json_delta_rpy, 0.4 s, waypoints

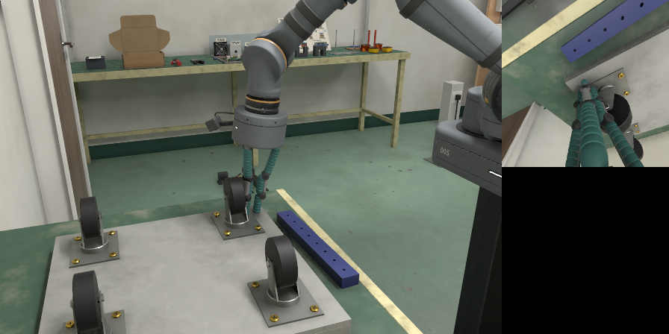R 535 -117 826, 13 -4 -99, -26 96 -7, 14. Base. Camera 754 651 1215, -26 -90 -36, -96 29 -2

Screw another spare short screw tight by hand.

{"arm": {"position": {"x": -1.8, "y": -4.9, "z": 0.5}, "rotation": {"roll": 0.4, "pitch": -0.1, "yaw": 28.0}, "grip": 0.23}, "base": {"forward": 0.0, "left": -0.1, "turn_left": 0.0}}
